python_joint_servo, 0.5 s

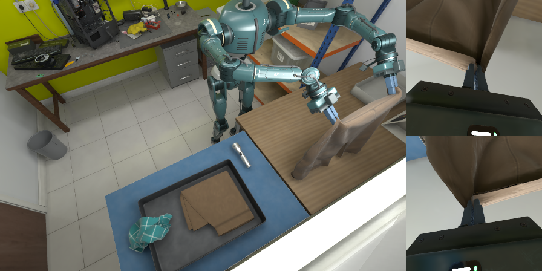R joints 97 13 -92 66 57 -51 60, 713 -2 402, 79 23 -57, -19 97 12, 3. L joints 100 49 -95 73 82 -41 24, 714 315 413, 81 -18 -56, 14 98 -11, 4. Torso joints 490. Base. Camera 905 -645 1021, -50 21 -84, 44 90 -4
right.servo_j([1.700, 0.221, -1.604, 1.151, 0.990, -0.893, 1.045])
right.gripper.move(0.003)
left.servo_j([1.749, 0.861, -1.650, 1.266, 1.423, -0.709, 0.427])
left.gripper.move(0.004)
torso.move(0.490)
base.move(0.000, 0.000, 0.000)

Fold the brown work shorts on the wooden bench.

right.servo_j([1.667, 0.341, -1.632, 1.505, 1.048, -1.095, 1.252])
right.gripper.move(0.000)
left.servo_j([1.755, 1.066, -1.725, 1.601, 1.432, -0.844, 0.545])
left.gripper.move(0.000)
torso.move(0.488)
